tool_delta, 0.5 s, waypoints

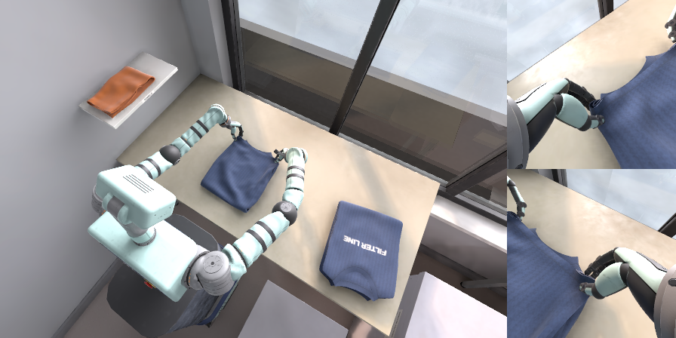R 82 1114 623, -55 83 -6, 35 29 89, 15, tips 13 26 104, 18 54 105, 3 54 105. L -119 1113 757, 9 89 -44, -64 -29 -71, 21, tips 12 -23 104, 18 -56 106, 3 -56 105. Base. Camera 1151, -3 89 46, 100 3 0

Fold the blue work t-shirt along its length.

R502511493492499496516t500490500i500508500m500509500 L501489494508499503511t500507500i500494500m500494500 B500500500
